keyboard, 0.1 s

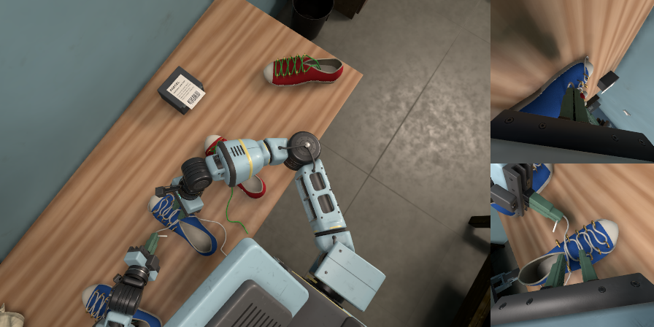R -197 1060 48, -37 82 -44, -52 21 83, 26. L -276 1089 -34, 17 63 76, -33 -69 64, 1. Base. Camera 1175, 1 98 19, 100 -1 0

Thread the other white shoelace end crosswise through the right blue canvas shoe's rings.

R> d1 r6 s10 i3 e3 L> w3 x1
